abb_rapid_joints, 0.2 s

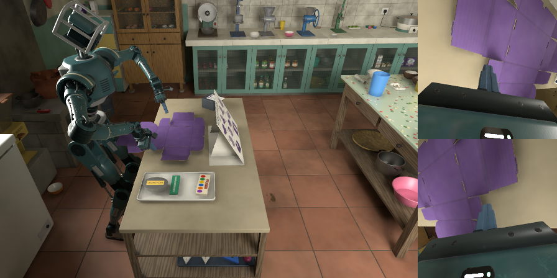R joints 73 66 -110 125 49 -39 77, 377 -187 63, 32 37 -87, 2 -92 -38, 0. L joints 72 75 -107 123 59 -34 63, 382 244 65, 34 -37 -87, 2 -92 40, 0. Torso joints 425. Base. Camera 734 -1469 980, -3 83 -55, 100 3 -1
T_ROB_R: MoveAbsJ [73.2,66.2,-109.6,125.3,49.2,-39.3,77.3], vmax, fine, tool0;
T_ROB_R: g_MoveTo 0.0;
T_ROB_L: MoveAbsJ [71.5,75.5,-107.2,122.7,59.2,-34.3,63.0], vmax, fine, tool0;
T_ROB_L: g_MoveTo 0.0;
Set_torso [425.4];
Set_base [0.0,0.0,0.0];

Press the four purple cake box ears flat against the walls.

T_ROB_R: MoveAbsJ [69.5,68.6,-112.0,119.2,55.1,-22.8,68.9], vmax, fine, tool0;
T_ROB_R: g_MoveTo 0.2;
T_ROB_L: MoveAbsJ [68.1,77.8,-111.0,117.6,75.3,-18.8,45.5], vmax, fine, tool0;
Set_base [0.1,-0.1,0.0];
